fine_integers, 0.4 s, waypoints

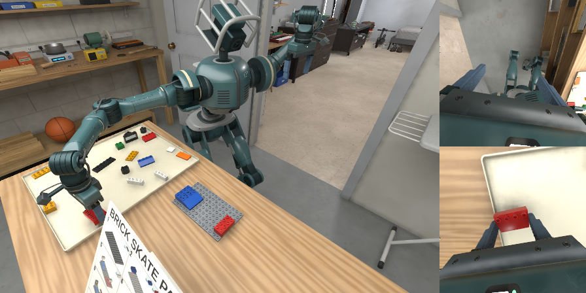R 340 -678 46, -1 0 -100, -91 -41 1, 63. L 296 192 321, 0 0 -100, 0 -100 0, 110. Base. Camera 913 -559 626, -68 41 -60, 52 85 0
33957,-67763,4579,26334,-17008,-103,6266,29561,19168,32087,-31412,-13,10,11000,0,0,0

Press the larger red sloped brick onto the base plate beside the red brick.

40852,-56718,5952,29714,-10190,-104,5298,29565,19177,32079,-31414,-14,12,11000,0,12,1
